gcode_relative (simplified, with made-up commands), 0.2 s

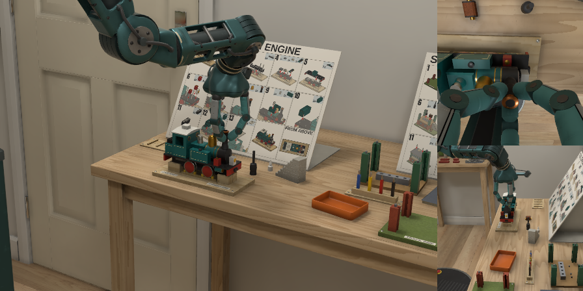R 524 -27 921, -1 0 -100, -29 -96 1, 8, tips 0 -12 153, 11 6 153, -10 6 152. Base. Camera -600 -1058 1433, 69 64 -33, 69 -73 2

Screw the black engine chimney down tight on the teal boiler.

G91 G1 X0.6 Y-0.6 Z0.0 A-0.1 B-0.1 C-20.7 S0.0
M100 (index) -0.9 0.0 0.0
